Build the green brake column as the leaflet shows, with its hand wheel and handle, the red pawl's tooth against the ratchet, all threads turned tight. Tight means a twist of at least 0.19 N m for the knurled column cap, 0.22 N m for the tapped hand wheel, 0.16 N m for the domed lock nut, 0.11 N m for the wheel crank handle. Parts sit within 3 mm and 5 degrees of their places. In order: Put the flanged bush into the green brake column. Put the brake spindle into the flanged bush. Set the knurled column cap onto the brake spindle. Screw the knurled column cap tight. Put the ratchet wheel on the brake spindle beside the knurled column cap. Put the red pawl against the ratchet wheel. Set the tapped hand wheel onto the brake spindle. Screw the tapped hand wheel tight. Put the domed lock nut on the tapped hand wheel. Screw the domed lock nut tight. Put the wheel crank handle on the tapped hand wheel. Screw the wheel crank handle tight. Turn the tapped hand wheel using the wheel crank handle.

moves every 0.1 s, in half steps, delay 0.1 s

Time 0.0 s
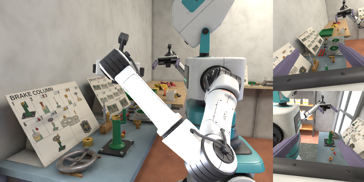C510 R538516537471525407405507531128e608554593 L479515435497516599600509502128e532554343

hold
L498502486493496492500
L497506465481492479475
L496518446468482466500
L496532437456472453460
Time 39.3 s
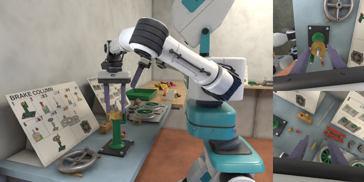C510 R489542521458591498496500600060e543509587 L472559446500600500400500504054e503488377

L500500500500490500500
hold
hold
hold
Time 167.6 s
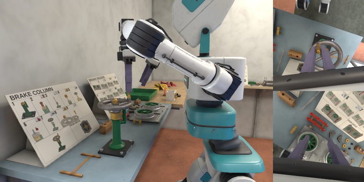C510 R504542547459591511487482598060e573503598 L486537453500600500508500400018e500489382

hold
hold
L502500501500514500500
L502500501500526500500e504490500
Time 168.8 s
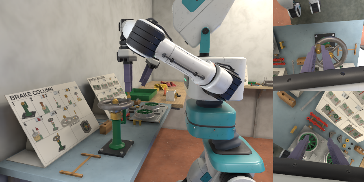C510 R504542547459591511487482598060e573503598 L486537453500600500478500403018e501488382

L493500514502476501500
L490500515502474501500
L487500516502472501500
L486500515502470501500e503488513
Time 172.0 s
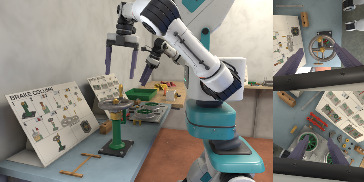C510 R504542547459591511487482598060e573503598 L476520456485599506597516481100e511472384

L499486479523422507500e532486463
L499486479526424506500e534488463
L499484479527426505500
L500482478530426504500
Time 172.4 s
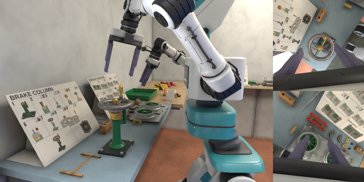C510 R504542547459591511487482598060e573503598 L476517452474596511589519542100e519469375

L501482476530428504500
L502480474528434503500
L502482479522450500500
L501486485515468501500
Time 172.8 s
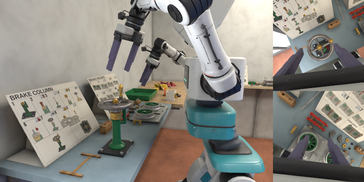C510 R504542547459591511487482598060e573503598 L476513446464592515553507585100e526468368

L499494493509484500500
hold
L500500500
hold
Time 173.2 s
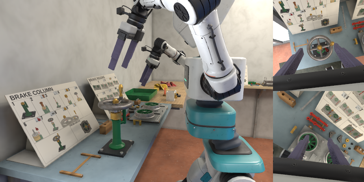C510 R504542547459591511487482598060e573503598 L476511444461591517539499592100e528469365

hold
hold
hold
hold
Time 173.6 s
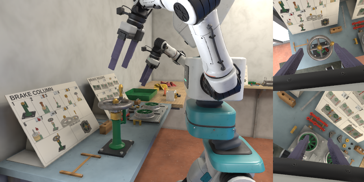C510 R504542547459591511487482598060e573503598 L476511444461591517540499592100e528469365

hold
hold
hold
hold
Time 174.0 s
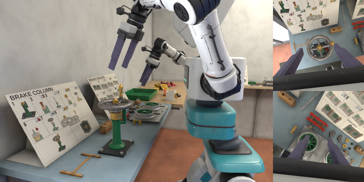C510 R504542547459591511487482598060e573503598 L476511444461591517540500592100e528469365

done
